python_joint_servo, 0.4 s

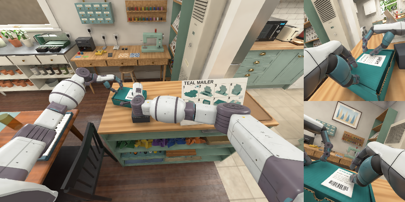R joints 72 15 -94 92 -18 -69 109, 756 195 99, 63 26 -73, 77 -6 64, 15, tips 20 41 153, 33 76 155, 9 75 155. L joints 48 40 -22 66 102 -72 -53, 765 337 98, 0 -47 -88, -60 70 -37, 25, tips 21 -35 153, 30 -81 155, 6 -81 154. Torso joints 559. Base. Head 6 46. Camera 119 7 661, 69 7 -72, 10 -99 0
right.servo_j([1.250, 0.254, -1.641, 1.604, -0.319, -1.208, 1.908])
right.gripper.move(0.015)
right.move_thumb(0.020, 0.041, 0.153)
right.move_index(0.033, 0.076, 0.155)
right.move_middle(0.009, 0.075, 0.155)
left.servo_j([0.833, 0.701, -0.386, 1.152, 1.780, -1.257, -0.924])
left.gripper.move(0.025)
left.move_thumb(0.021, -0.035, 0.153)
left.move_index(0.030, -0.081, 0.155)
left.move_middle(0.006, -0.081, 0.154)
torso.move(0.559)
base.move(0.000, 0.000, 0.000)
head.move(0.100, 0.801)

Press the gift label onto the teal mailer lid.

right.servo_j([1.235, 0.223, -1.634, 1.605, -0.326, -1.237, 1.889])
right.gripper.move(0.025)
right.move_thumb(0.017, 0.030, 0.154)
right.move_index(0.033, 0.077, 0.155)
left.servo_j([0.832, 0.694, -0.383, 1.140, 1.784, -1.257, -0.937])
left.gripper.move(0.034)
left.move_thumb(0.020, -0.027, 0.155)
left.move_index(0.030, -0.080, 0.155)
torso.move(0.558)
